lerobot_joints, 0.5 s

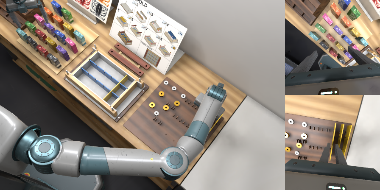R joints 78 69 -83 68 -93 85 11, 588 -667 97, 0 0 -100, -21 -98 0, 21. L joints 91 51 -82 103 -87 98 -87, 599 306 223, 0 0 -100, 64 -76 0, 128. Torso joints 760. Camera 45 -619 1379, 36 19 -91, 47 -88 0
{"right_j1.pos": 77.9, "right_j2.pos": 69.2, "right_j3.pos": -82.5, "right_j4.pos": 68.4, "right_j5.pos": -92.6, "right_j6.pos": 84.7, "right_j7.pos": 11.0, "right_grip.pos": 16, "left_j1.pos": 90.7, "left_j2.pos": 50.8, "left_j3.pos": -81.7, "left_j4.pos": 103.0, "left_j5.pos": -87.5, "left_j6.pos": 98.3, "left_j7.pos": -87.5, "left_grip.pos": 100, "t1.pos": 759.6}

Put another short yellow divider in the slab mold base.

{"right_j1.pos": 75.8, "right_j2.pos": 68.1, "right_j3.pos": -85.9, "right_j4.pos": 66.6, "right_j5.pos": -91.3, "right_j6.pos": 79.4, "right_j7.pos": 10.4, "right_grip.pos": 16, "left_j1.pos": 90.7, "left_j2.pos": 50.8, "left_j3.pos": -81.7, "left_j4.pos": 103.0, "left_j5.pos": -87.4, "left_j6.pos": 98.4, "left_j7.pos": -87.4, "left_grip.pos": 100, "t1.pos": 758.6}
